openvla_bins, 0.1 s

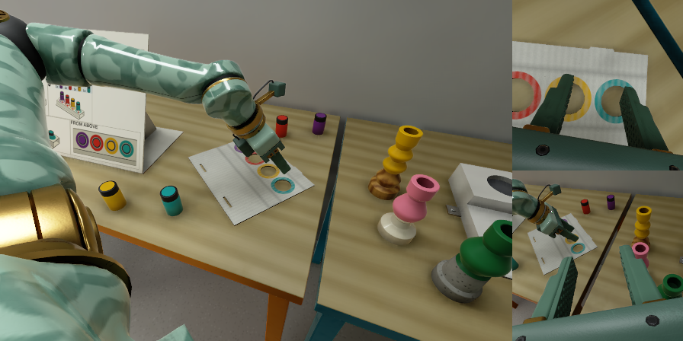R 195 -5 131, -11 -29 95, 99 -14 7, 43. L 48 -23 540, 48 51 72, 42 58 -70, 47. Base. Head 49 41. Camera 392, 0 -75 -66

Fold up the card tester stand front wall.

116 130 143 124 124 123 53 129 127 129 128 140 136 109 128 128 128 128 128
